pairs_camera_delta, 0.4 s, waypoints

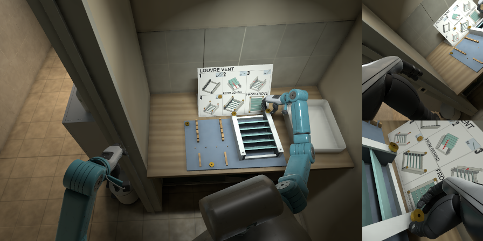R 493 -60 1384, 4 57 82, -67 -59 45, 29, tips 15 24 125, 21 69 125, 4 68 125. L -190 154 765, 4 57 82, -3 82 -57, 96, tips 15 12 123, 21 -106 124, 4 -106 125. Base. Camera 1216, -4 -57 -82

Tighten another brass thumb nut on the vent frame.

R: position x=+0 y=+0 z=+0 rotation rx=-0.4 ry=-7.5 rz=-10.6 grip=-8 thumb thumb_x=+0 thumb_y=+2 thumb_z=+0 index index_x=+0 index_y=-4 index_z=+0 middle middle_x=+0 middle_y=-4 middle_z=+0 | L: position x=+0 y=+0 z=+0 | base forward=+0 left=+0 turn_left=+0.0
